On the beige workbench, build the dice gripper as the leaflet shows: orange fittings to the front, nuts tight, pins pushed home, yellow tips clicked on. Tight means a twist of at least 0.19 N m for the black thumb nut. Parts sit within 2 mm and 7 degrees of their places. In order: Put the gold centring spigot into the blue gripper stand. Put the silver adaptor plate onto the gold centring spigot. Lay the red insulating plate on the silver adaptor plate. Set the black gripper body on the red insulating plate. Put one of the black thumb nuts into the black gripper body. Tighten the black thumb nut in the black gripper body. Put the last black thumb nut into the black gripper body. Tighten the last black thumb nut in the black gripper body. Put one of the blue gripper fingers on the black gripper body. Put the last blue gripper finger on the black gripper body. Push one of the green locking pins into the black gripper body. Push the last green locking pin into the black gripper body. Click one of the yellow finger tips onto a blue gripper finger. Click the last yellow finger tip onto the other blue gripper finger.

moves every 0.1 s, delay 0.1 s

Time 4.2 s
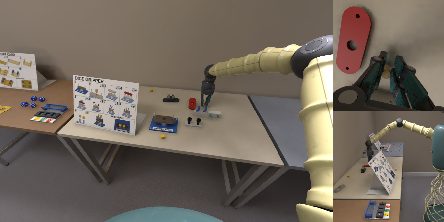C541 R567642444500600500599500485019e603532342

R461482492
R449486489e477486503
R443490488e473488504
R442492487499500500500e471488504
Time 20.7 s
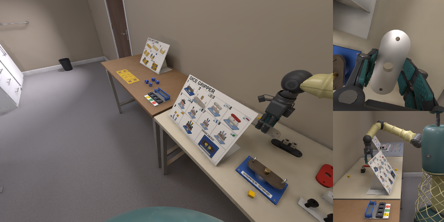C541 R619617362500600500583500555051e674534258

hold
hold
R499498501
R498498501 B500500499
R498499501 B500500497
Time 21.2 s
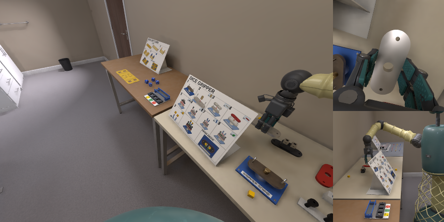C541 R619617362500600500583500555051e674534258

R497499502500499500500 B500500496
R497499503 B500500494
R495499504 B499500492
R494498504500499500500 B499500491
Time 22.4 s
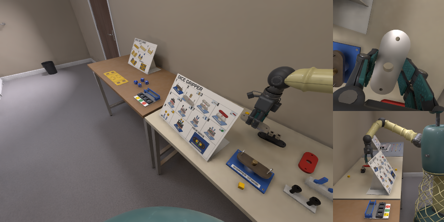C541 R610617371500600500580500561051e667526270

R482500514500497500500 B498500480
R481498515500496500500 B498500480
R479498515500496500500 B498500479
R477499516501496500500 B498500478
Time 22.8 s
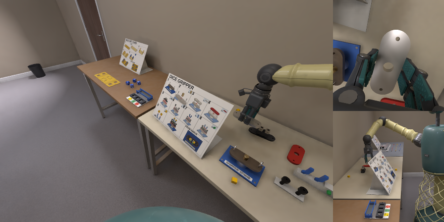C541 R602617378500600499576500565051e660522280

R477499516501496500500e487496522 B498500478
R476499516500496500500 B498500477
R475499516500496501500 B498500476
R474499516500496501500 B498500476
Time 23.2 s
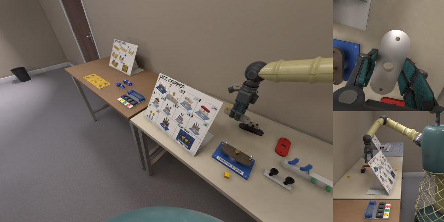C541 R593617384500600500572500569051e655520289

R473498516501495500500 B497500476
R472499516501495500500e482497523 B497500476
R472499515500496500500e482499522 B498500475
R472499515500496500500e481499522 B498500475
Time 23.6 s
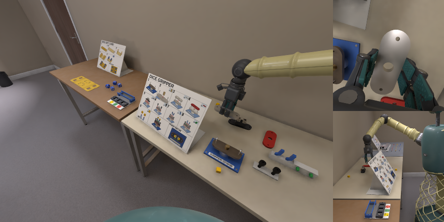C541 R581617392500600500567500574051e647518300

R471499515500495500500 B497500476
R470498514501495500500 B497500476
R469498513501495500500 B498500475
R470499513500495501500e481501520 B498500476
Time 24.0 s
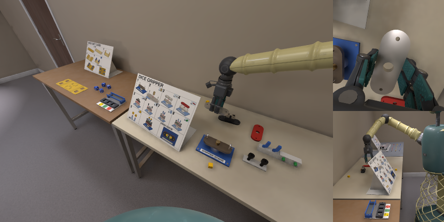C541 R568617398500600500562500579051e637517309

R471500513500495501500e481503520 B498500477
R470500512501496500500e480501519 B498500477
R470499511501496500500 B498500477
R470498510500495500500 B497500478
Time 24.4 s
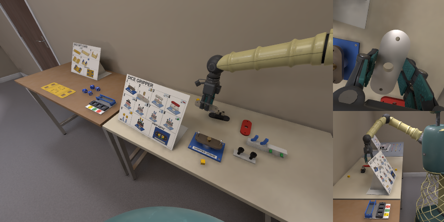C541 R555617404500600500556500583051e628517318

R471499509500495500500 B497500479
R472500508500496500500e481502515 B498500480
R473499508500496500500e483503513 B499500481
R474499508500496500500e482502513 B498500482
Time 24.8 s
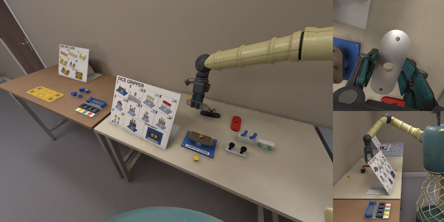C541 R543617408500600500550500587051e619517325

R475499507501497500500e483501511 B498500483
R476498505501497501500 B498500483
R477499505500496501500 B499500484
R479500505500496500500 B499500486
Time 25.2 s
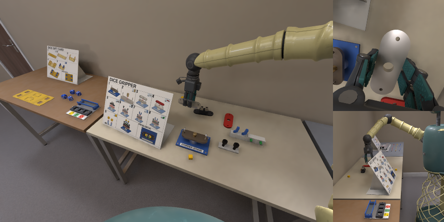C541 R532617411500600500545500589051e612518331

R480500505500497500500 B499500488
R480499503500497500500 B499500489
R482498502 B499500490
R485499502501498500500e490503506 B499500491
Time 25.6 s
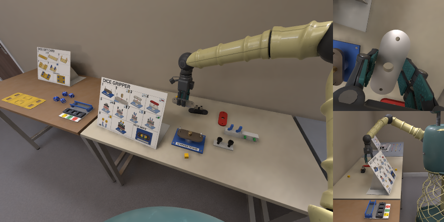C541 R523617413500600500541500591051e604518334

R487499502500498500500 B499500493
R488499501500498500500 B499500494
R489499501 B500500496
R492499501500499500500 B500500497
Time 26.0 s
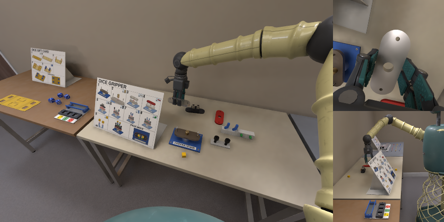C541 R516617414500600500538500593051e600519337

R494499501500499500500
R495499500
R495499500500499500500
hold
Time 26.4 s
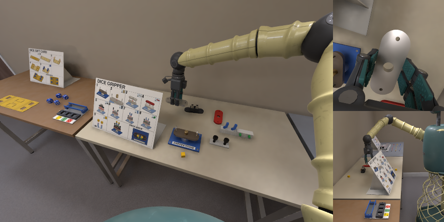C541 R514617414500600500537500593051e598519338

hold
R500499499
hold
hold
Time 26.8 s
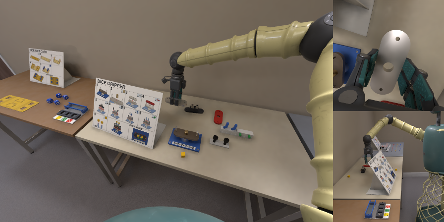C541 R513617414500600500536500593051e597519338

hold
hold
R503500489
R506500476
R510500461500499500500e521488483
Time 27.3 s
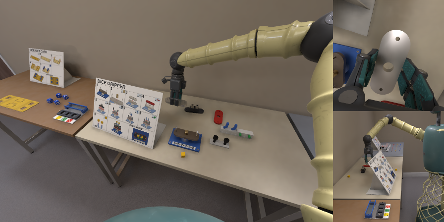C541 R513617412500600500536500593051e598518337

R513501450500498500500e527486479
R515502444500497500500e529485475
R515502441500497499500e528485474
R515504442500498499500e525488475
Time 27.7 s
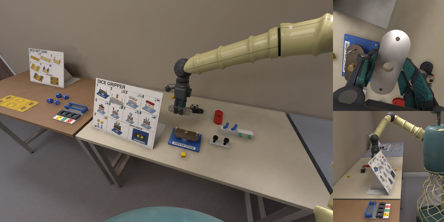C541 R519618392500600501534499594051e609512328

R514505447499498500500e522490478
R510509460e516495486
R507511475e508499494
R503507488e503501498
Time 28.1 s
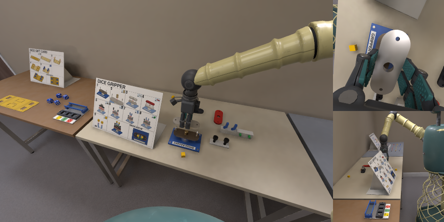C541 R524621371500600502531498595051e618507319

Re501501499
hold
hold
hold
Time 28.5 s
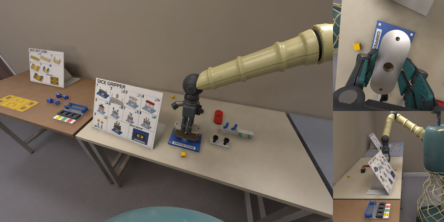C541 R526623367500600501531499595051e619507318

hold
R500500500
hold
R500500499
hold
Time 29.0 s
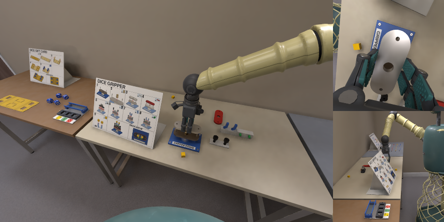C541 R526623367500600501531499595051e619508318

hold
hold
R499500501
R499502501
R499503501500500499500
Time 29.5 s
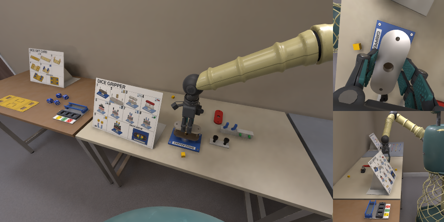C541 R525624368500600501531499595051e619508318

R499502500
R499502500
R500503499
R500505500
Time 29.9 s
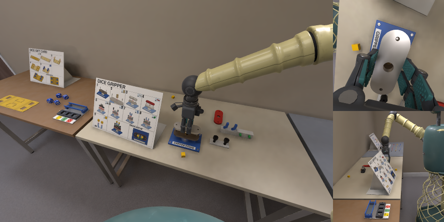C541 R525625368501600501531499595051e618508319

R500505500
R500505500
R500505499
R499505499
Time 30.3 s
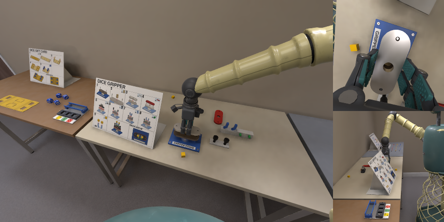C541 R525628368501600501531499595051e617508320

R499505500e501505503
R500504500
R500504500
R500504500
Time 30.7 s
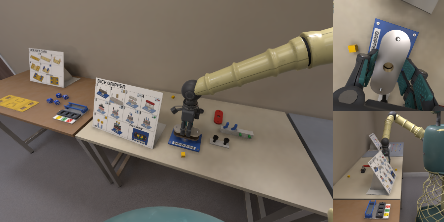C541 R525630368501600501531499595051e617510322

R499505500
R500505500
R500505500
R499505499
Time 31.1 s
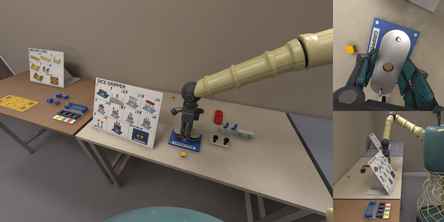C541 R526632368501600501531499595051e617511322

R499505499
R500505500
R500504500
R500503500
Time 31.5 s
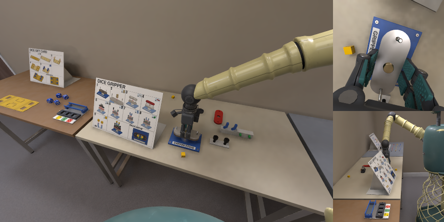C541 R525635368501600501531499595051e616512324

hold
hold
R500499500500500500500
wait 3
R499500500500500500516
